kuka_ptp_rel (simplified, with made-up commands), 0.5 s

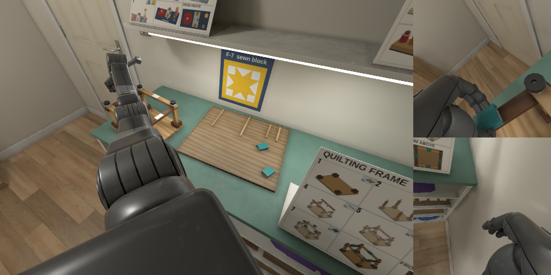R joints 119 101 -112 137 -105 82 -133, 277 -376 204, -25 4 -97, 95 -16 -26, 96, tips 15 -12 123, 21 106 124, 4 106 125, -13 107 122, -28 104 102. L joints 4 65 85 41 -14 -71 27, 8 932 157, 2 2 -100, 40 -92 -1, 28, tips 15 -23 125, 24 -66 125, 7 -65 125, -10 -43 56, -22 -41 51. Torso joints 365. Base. Head 62 46. Camera 28 73 618, 32 61 -72, 88 -47 0

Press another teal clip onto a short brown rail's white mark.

R: PTP_REL {A1 0.01, A2 -0.02, A3 0.01, A4 0.04, A5 0.00, A6 0.02, A7 0.05}
L: PTP_REL {A1 -0.06, A2 -0.24, A3 0.08, A4 -1.26, A5 -0.13, A6 1.45, A7 0.36}
L: GRIP(13.1)
